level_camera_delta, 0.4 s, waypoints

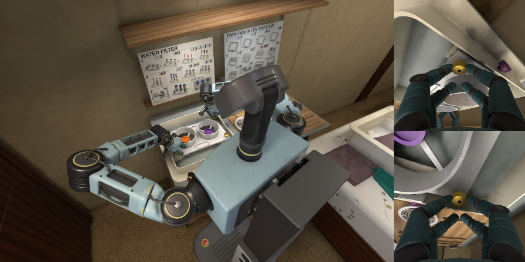R 70 753 861, 25 94 23, -66 -1 75, 19, tips 19 -18 130, 19 18 131, -19 9 128, -19 -9 128. L -140 752 603, 21 91 37, -87 0 49, 19, tips 19 18 131, 19 -18 131, -19 -13 130, -19 12 130. Base. Camera 828, -4 72 70, 100 6 0

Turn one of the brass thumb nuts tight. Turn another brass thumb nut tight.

R504502489496589510485t500512495i500478491m500488495r500512494 L507500491502594498484t500484495i500520492m500516492r500484492 B500499500
